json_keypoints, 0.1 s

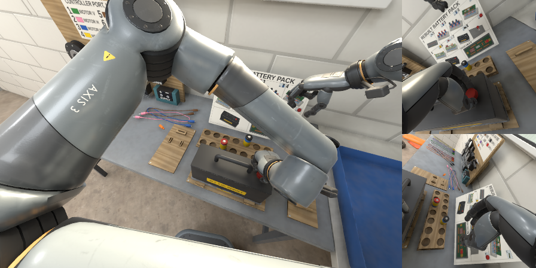R 527 -246 294, 0 0 -100, 63 78 0, 32, tips 16 22 123, 26 71 124, 6 71 124, -13 41 67. L 357 -159 148, -1 0 -100, -100 -6 1, 21, tips 16 -28 123, 25 -66 125, 6 -65 124, -13 -40 65. Base. Head 9 52. Camera 125 11 616, 61 10 -78, 16 -99 0
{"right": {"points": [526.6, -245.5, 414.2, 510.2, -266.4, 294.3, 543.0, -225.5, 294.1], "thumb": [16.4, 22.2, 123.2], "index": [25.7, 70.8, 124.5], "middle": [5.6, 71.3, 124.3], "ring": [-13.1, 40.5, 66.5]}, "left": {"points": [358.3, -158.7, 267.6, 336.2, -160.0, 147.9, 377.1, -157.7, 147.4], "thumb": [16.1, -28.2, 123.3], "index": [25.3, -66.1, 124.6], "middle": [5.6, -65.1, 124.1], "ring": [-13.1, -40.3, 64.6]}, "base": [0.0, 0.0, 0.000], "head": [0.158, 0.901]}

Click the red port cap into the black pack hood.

{"right": {"points": [526.6, -245.2, 414.3, 510.1, -266.2, 294.4, 543.0, -225.2, 294.2], "thumb": [16.5, 22.3, 123.2], "index": [25.5, 70.8, 124.5], "middle": [5.6, 71.2, 124.3], "ring": [-13.3, 40.6, 65.9]}, "left": {"points": [358.5, -158.8, 265.5, 344.1, -159.7, 145.7, 369.4, -158.3, 145.3], "thumb": [19.3, -52.3, 115.5], "index": [24.3, -53.3, 120.8], "middle": [5.6, -54.7, 120.3], "ring": [-13.2, -40.2, 61.7]}}
